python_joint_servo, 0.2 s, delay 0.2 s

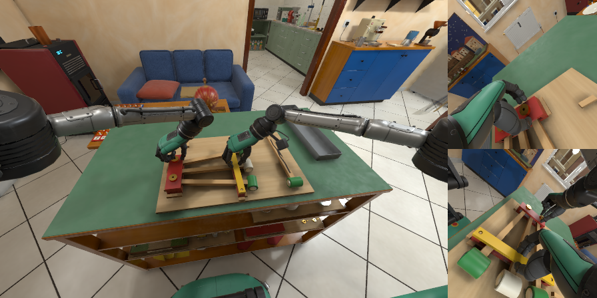R joints 92 51 -99 94 121 -53 -63, 491 -114 55, 0 6 -100, -1 100 6, 18, tips 15 30 124, 24 63 125, 6 63 125, -10 43 56, -22 42 51. L joints 100 13 -108 76 78 -108 151, 534 106 69, 1 4 -100, -1 -100 -4, 36, tips 14 -22 124, 24 -73 125, 7 -73 126, -10 -40 66, -21 -39 60. Torso joints 230. Base. Head -8 37. Camera 147 -13 484, 70 -11 -71, -14 -99 2
right.servo_j([1.605, 0.884, -1.721, 1.635, 2.114, -0.921, -1.092])
right.gripper.move(0.018)
right.move_thumb(0.015, 0.030, 0.124)
right.move_index(0.024, 0.063, 0.125)
right.move_middle(0.006, 0.063, 0.125)
right.move_ring(-0.010, 0.043, 0.056)
right.move_little(-0.022, 0.042, 0.051)
left.servo_j([1.749, 0.227, -1.883, 1.327, 1.353, -1.888, 2.641])
left.gripper.move(0.036)
left.move_thumb(0.014, -0.022, 0.124)
left.move_index(0.024, -0.073, 0.125)
left.move_middle(0.007, -0.073, 0.126)
left.move_ring(-0.010, -0.040, 0.066)
left.move_little(-0.021, -0.039, 0.060)
torso.move(0.230)
base.move(0.000, 0.000, 0.000)
head.move(-0.142, 0.645)

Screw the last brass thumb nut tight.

right.servo_j([1.602, 0.884, -1.721, 1.633, 2.116, -0.919, -1.097])
right.gripper.move(0.003)
right.move_thumb(0.017, 0.039, 0.122)
right.move_index(0.023, 0.058, 0.124)
right.move_middle(0.006, 0.060, 0.124)
right.move_ring(-0.010, 0.044, 0.056)
right.move_little(-0.021, 0.041, 0.051)
left.servo_j([1.714, 0.180, -1.855, 1.201, 1.413, -1.944, 2.731])
left.gripper.move(0.037)
left.move_thumb(0.015, -0.022, 0.124)
left.move_index(0.023, -0.073, 0.125)
left.move_middle(0.007, -0.074, 0.125)
left.move_ring(-0.010, -0.040, 0.065)
